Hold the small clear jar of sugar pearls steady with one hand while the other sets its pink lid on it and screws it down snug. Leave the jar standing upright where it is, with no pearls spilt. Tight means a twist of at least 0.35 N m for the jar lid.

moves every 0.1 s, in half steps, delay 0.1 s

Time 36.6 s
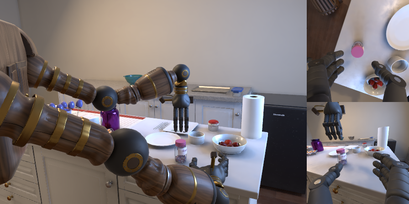C513 R548607459512499599599500488075t500452645i523545647m500546647r477546647e484552368 L528588510499600497511503599069t500544645i523457646m500457647r477457647e452548479

R500500496 L502498498
hold
hold
hold
hold
hold
L496498498
R498498500 L496498498
hold
hold
L504500498
R502498498
hold
L498498500
hold
hold
L498500502
R498500500
L496496498
L498498500
hold
hold
hold
hold
R498498498
L498498498
L500498498
hold
hold
hold
hold
hold
hold
L496498500
L500498498
L504500498
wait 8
L494498500
L494498502
L498500504
hold
hold
hold
hold
R500498496
hold
hold
hold
R498500500
hold
hold
hold
R498496500
L498498500
R502500498 L502500498
hold
hold
hold
R498498500
hold
L498500502
hold
L500498500
hold
R498498500
hold
hold
R498500502
hold
hold
hold
R500498498
hold
L502500498
hold
hold
hold
hold
hold
L500498498
hold
L504500498
hold
hold
hold
hold
L496500502
hold
R498498502
hold
R498498498 L498498498
R500500500 L500500502
R500500502 L500500502
hold
hold
hold
hold
hold
hold
hold
R500498498
hold
hold
hold
hold
hold
R496498500 L496498500
R498498498 L498496500
L502498498
L504500498
hold
hold
L498498500
R498498500
R498498500
L498500500
hold
hold
hold
hold
R498498500
L500498500
L500500502
hold
hold
hold
L498498498
hold
L500500498
done
